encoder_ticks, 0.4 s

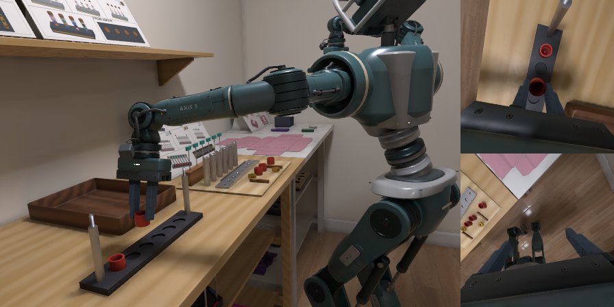R joints 143 49 -112 111 -52 97 -122, 361 -208 343, 0 0 -100, 0 -100 0, 110. L joints 86 113 -95 75 79 -80 -96, 141 767 95, -13 22 -97, 87 49 0, 30. Torso joints 378. Base. Camera -529 1016 377, 78 -58 -23, -60 -80 -5
3671,2602,776,3306,1453,3152,655,110,3030,3335,963,2904,2944,1135,952,30,378,0,0,2048

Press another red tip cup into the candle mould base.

3671,2602,776,3306,1453,3152,655,110,3038,3281,870,2765,2995,1229,878,19,378,0,0,2048
